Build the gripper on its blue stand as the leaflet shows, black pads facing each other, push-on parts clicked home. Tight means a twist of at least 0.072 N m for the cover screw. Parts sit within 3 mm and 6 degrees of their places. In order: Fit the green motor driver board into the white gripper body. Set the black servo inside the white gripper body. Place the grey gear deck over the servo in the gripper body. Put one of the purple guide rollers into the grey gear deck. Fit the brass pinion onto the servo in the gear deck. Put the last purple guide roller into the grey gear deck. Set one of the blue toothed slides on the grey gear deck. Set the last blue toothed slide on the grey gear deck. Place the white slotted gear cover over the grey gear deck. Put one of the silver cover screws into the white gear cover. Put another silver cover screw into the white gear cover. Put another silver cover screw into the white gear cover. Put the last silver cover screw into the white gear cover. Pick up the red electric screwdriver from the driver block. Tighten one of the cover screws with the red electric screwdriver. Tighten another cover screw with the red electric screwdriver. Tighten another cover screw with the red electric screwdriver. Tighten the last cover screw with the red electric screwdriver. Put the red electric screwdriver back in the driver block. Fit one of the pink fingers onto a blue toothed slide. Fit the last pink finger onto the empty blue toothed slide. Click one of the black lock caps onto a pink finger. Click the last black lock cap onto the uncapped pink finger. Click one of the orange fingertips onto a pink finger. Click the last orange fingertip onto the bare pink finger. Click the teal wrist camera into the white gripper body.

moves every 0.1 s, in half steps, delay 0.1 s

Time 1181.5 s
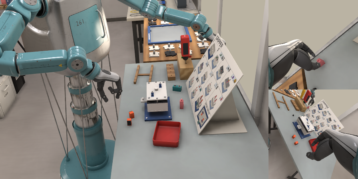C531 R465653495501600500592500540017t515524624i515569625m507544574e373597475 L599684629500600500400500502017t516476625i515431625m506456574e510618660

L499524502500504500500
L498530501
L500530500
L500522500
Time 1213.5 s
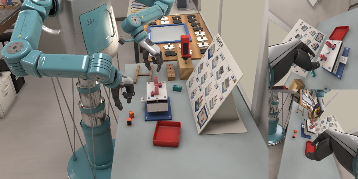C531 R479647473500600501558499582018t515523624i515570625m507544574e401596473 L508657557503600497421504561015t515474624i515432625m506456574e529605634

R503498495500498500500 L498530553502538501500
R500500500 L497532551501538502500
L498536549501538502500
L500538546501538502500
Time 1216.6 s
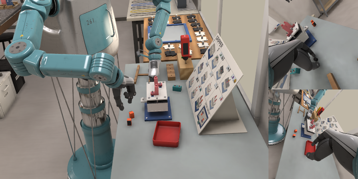C531 R479647473500600501557499582018t515523624i515570625m507544574e401596473 L507697583500600500504500600013t515473624i515434625m506456574e529605661

Lt500497500i500505500
Lt500497500i500505500
Li501505500
Lt500497500i501505500
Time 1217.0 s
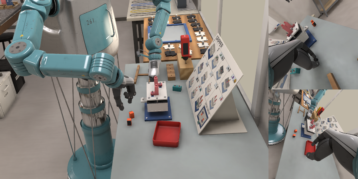C531 R479647473500600501557499582018t515523624i515570625m507544574e401596473 L507697583500600500504500600006t515469624i516440625m506456574e529605661

Lt500497500i501505500
Lt500499500
Lt500498500i500503499m500500499
Lt500498499m500500497
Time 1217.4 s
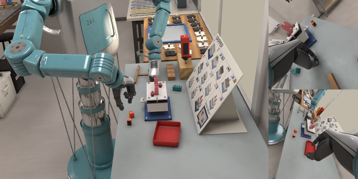C531 R479647473500600501557499582018t515523624i515570625m507544574e401596473 L507697583500600500504500600004t515468624i516443626m506456574e529605661

Lt500495499i500504499
Lm500500497
hold
hold
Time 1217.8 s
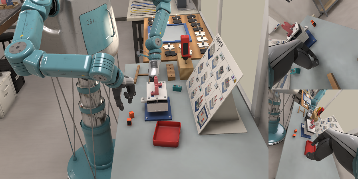C531 R479647473500600501557499582018t515523624i515570625m507544574e401596473 L507697583500600500504500600003t515468624i516443626m507456570e529605661

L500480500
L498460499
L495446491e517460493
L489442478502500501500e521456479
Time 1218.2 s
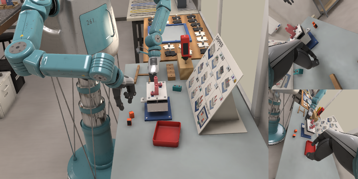C531 R479647473500600501557499582018t515523624i515570625m507544574e401596473 L507690582500600500503500600003t515467624i516443626m507456570e531600661

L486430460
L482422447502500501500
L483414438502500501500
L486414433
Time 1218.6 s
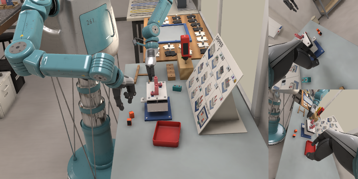C531 R479647473500600501557499582018t515523624i515570625m507544574e401596473 L503674572500600501503499600003t515467624i516443626m507456570e535590652

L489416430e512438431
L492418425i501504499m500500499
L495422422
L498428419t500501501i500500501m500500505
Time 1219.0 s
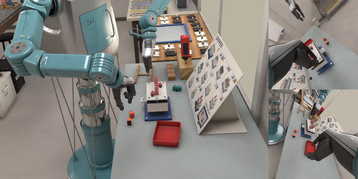C531 R479647473500600501557499582018t515523624i515570625m507544574e401596473 L501656556499600502503498600000t516464623i517448625m507456569e536577637

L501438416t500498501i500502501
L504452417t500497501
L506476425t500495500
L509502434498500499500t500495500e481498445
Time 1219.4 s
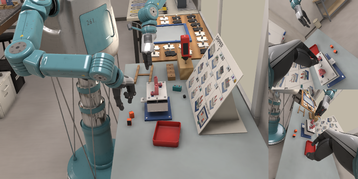C531 R479647473500600501557499582018t515523624i515570625m507544574e401596473 L501646541499600502503498600000t516463625i517449625m507456575e534570626

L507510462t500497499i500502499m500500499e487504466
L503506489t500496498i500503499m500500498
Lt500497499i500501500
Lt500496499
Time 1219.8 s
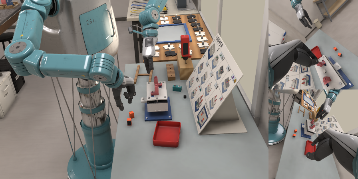C531 R479647473500600501557499582018t515523624i515570625m507544574e401596473 L502648534500600501503499600000t515462625i517450625m507456573e531570619

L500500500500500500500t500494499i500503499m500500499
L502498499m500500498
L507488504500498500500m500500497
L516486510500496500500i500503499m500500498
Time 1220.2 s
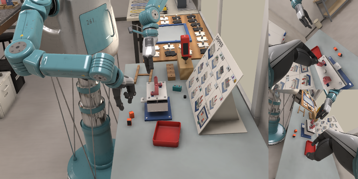C531 R479647473500600501557499582018t515523624i515570625m507544574e401596473 L503647534500600501503499600000t515460625i517449625m507456571e532570619

L531500520500494500500t500501499i500497500m500500501
L544522528502492499500t500510500i498486502m500500503
L557542535502488501500t500514500i498481501m500500504
L564554539501484502500i499487499
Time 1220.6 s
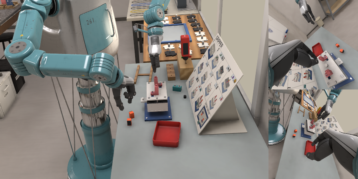C531 R479647473500600501557499582018t515523624i515570625m507544574e401596473 L512650540499600502497498600006t515468625i515438627m507456573e534572625

L567562542500482500500
L565566543500480500500i500499499e507538536
L565570541500478500500
L562572539499476498500
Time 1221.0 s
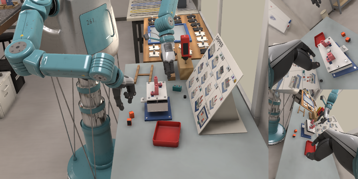C531 R479647473500600501557499582018t515523624i515570625m507544574e401596473 L524662547499600502484498599015t515474625i515432625m507456574e535578632

L562572539499474498500
L557572537498474499500
L550570533498476499500
L542568527499478498500
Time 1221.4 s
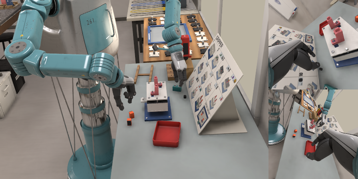C531 R479647473500600501557499582018t515523624i515570625m507544574e401596473 L538680556499600501464499593015t515474625i515432625m507456574e534593640

L531560520499480496500
L521550512499484496500
L511540507499490498500
L502528501e491516492
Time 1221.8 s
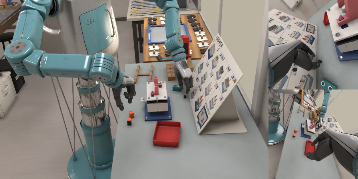C531 R479647473500600501557499582018t515523624i515570625m507544574e401596473 L543691559500600501453499588015t515474625i515432625m507456574e531602641

L499514498
hold
hold
hold
L501514502
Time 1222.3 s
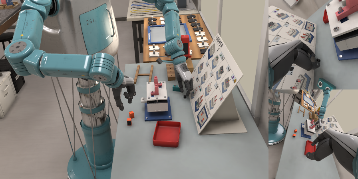C531 R479647473500600501557499582018t515523624i515570625m507544574e401596473 L543693559500600500453500588015t515474625i515432625m507456574e531603640

L501526502
L498524501498500501500
L498516501
L500508500
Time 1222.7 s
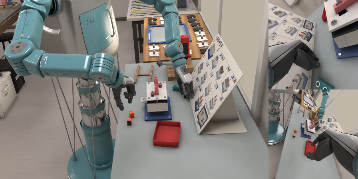C531 R479647473500600501557499582018t515523624i515570625m507544574e401596473 L543697559500600500453500588015t515474625i515432625m507456574e529606639

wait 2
L500500500
Lt500496500i500503500
Lt500494500i500505500
Lt500494500
